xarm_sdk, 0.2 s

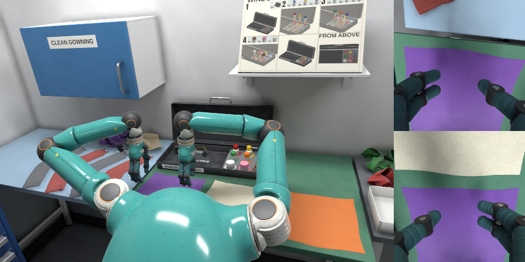R 355 72 89, 0 1 -100, -100 1 0, 49, tips 0 -34 146, 12 32 147, -12 32 146. L 353 272 84, 0 -1 -100, 100 -1 0, 50, tips 0 34 146, 12 -33 147, -12 -33 147. Base. Camera -496 -259 698, 86 29 -42, 28 -96 -8
right.set_servo_cartesian([355.2, 72.1, 89.5, 179.9, 0.6, -90.6])
right.set_gripper_position(332)
right.move_thumb(0.0, -33.9, 145.6)
right.move_index(11.5, 32.4, 146.7)
right.move_middle(-11.5, 32.4, 146.5)
left.set_servo_cartesian([353.2, 271.6, 83.6, -179.9, 0.5, 89.5])
left.set_gripper_position(337)
left.move_thumb(0.0, 33.9, 145.6)
left.move_index(11.5, -33.3, 146.8)
left.move_middle(-11.5, -33.2, 146.6)
base.move(0.0, 0.0, 0.0)

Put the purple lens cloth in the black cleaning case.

right.set_servo_cartesian([355.6, 71.7, 89.3, 179.9, 0.6, -90.6])
right.set_gripper_position(335)
right.move_thumb(0.0, -34.2, 145.6)
right.move_index(11.5, 32.7, 146.7)
right.move_middle(-11.5, 32.7, 146.5)
left.set_servo_cartesian([353.5, 271.3, 83.5, -179.9, 0.5, 89.5])
left.set_gripper_position(336)
left.move_thumb(0.0, 34.0, 145.6)
left.move_index(11.5, -33.0, 146.8)
left.move_middle(-11.5, -32.9, 146.5)
base.move(-1.2, 17.4, -2.5)
